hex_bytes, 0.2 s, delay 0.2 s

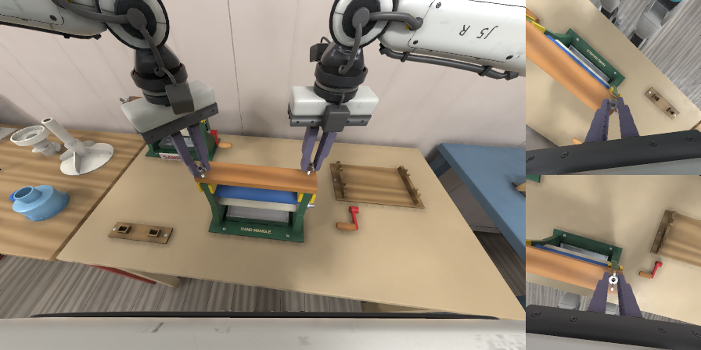R 109 295 273, 0 100 1, 100 0 2, 18. L -142 295 262, 0 100 0, -72 0 -69, 17. Base. Camera 548, 0 77 63, 100 0 0

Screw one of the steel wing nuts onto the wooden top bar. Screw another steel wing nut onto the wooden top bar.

80080682580280098EFFF8068058257FC7FF994FF8800800800
